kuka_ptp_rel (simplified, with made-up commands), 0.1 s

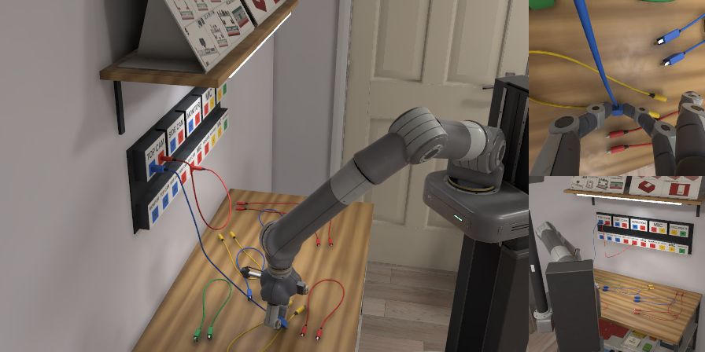R joints -32 64 -37 90 -132 -51 -48, 625 4 814, -9 -19 -98, -69 -69 20, 13, tips 0 -19 175, 30 112 168, 0 18 177, -30 114 166. Torso joints 826. Base. Camera 1164 1232 1852, -34 -84 -42, -93 37 1

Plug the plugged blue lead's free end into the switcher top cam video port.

GRIP(0.3)
SET_ring({ring_x 0.0, ring_y -3.0, ring_z 1.0})
